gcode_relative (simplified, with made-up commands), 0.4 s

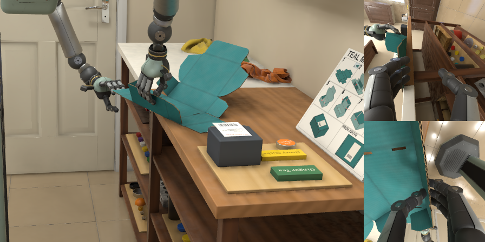R 428 -41 938, -2 22 -98, -93 -35 -6, 0, tips 0 -3 144, 23 10 146, 0 13 145, -23 15 145. L 349 290 829, 38 -90 -21, -8 19 -98, 59, tips 0 39 145, 23 -38 146, 0 -38 147, -23 -39 147. Base. Camera 72 -1895 1489, 23 92 -32, 97 -22 5

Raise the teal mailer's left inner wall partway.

T2 G91 G1 X3.9 Y-23.5 Z1.1 A-0.1 B0.1 C0.8 S60.1
